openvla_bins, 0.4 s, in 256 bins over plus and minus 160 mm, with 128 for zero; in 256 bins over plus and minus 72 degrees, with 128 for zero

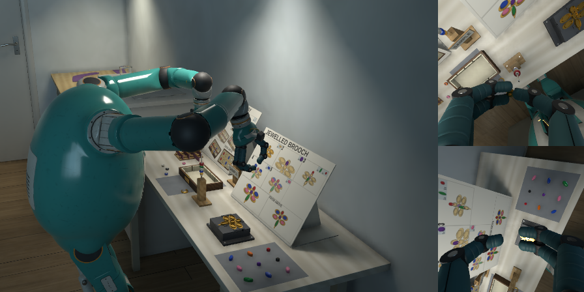R 114 63 1521, 31 87 38, -71 48 -52, 22, tips 0 -20 130, 12 19 131, -12 19 130. L -65 -5 1831, -2 94 34, -29 32 -90, 2, tips 0 11 129, 12 -6 130, -12 -10 131. Base. Camera 846, 2 -94 -34

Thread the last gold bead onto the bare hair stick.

128 128 128 128 128 128 44 128 128 128 128 128 128 128 128 128 128 133 123 128 128 128 1 128 128 128 128 128 128 128 128 128 128 128 128
